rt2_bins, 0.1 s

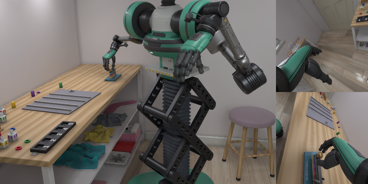R -90 -730 89, 0 -1 -100, 99 14 0, 29, tips 15 25 125, 24 69 125, 7 69 126, -10 40 66, -21 39 59. L 321 404 333, 0 0 -100, -100 0 0, 96, tips 15 12 123, 21 -106 124, 4 -106 125, -13 -107 122, -28 -104 102. Base. Camera 1012 1027 576, -58 -75 -31, -79 62 -4

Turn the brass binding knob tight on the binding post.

0 128 128 128 128 128 128 179 128 129 128 128 128 128 128 127 128 128 128 128 128 128 128 128 128 128 128 128 128 0 128 128 128 128 128 128 128 128 128 128 128 128 128 128 128 128 128 128
